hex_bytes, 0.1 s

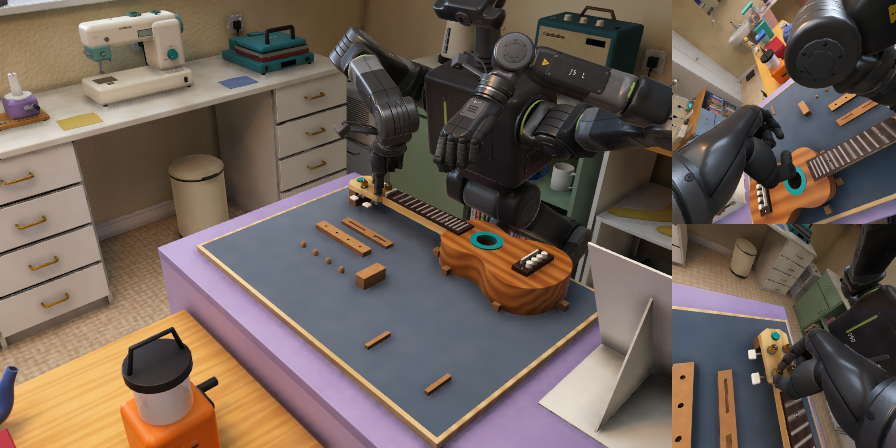R 86 598 1173, -1 100 0, -5 0 100, 3, tips 15 33 124, 16 56 125, 7 45 63, -10 43 56, -22 42 51. L 216 483 1007, -1 100 0, 77 0 64, 10, tips 17 -29 106, 17 -65 108, 6 -43 74, -10 -40 66, -21 -39 59. Base. Camera 686, 0 51 86, 100 1 0

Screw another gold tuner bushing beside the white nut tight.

7F98037F9801814AD9FFF800800800800800800800800800800800800800800800800800800800800800E51800800800800800800800800800800800800800800800800800800
